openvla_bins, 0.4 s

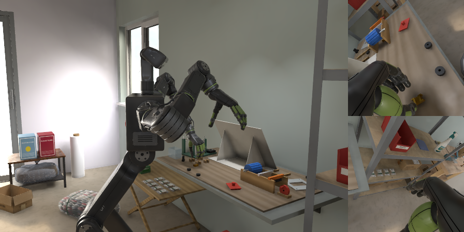R 195 34 1090, 0 99 14, 95 5 -29, 96, tips 15 -12 123, 21 106 124, 4 106 125, -13 107 122, -28 104 102. L 128 245 1810, 0 99 14, -63 -10 77, 31, tips 15 -24 125, 21 -69 125, 4 -70 125, -13 -71 122, -28 -73 109. Base. Camera 571, 0 -99 -14

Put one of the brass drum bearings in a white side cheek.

128 128 129 128 128 128 255 128 128 128 128 128 128 128 128 128 128 128 128 128 128 128 129 159 133 128 128 128 82 128 128 128 128 128 128 128 128 128 128 128 128 128 128 128 128 128 128
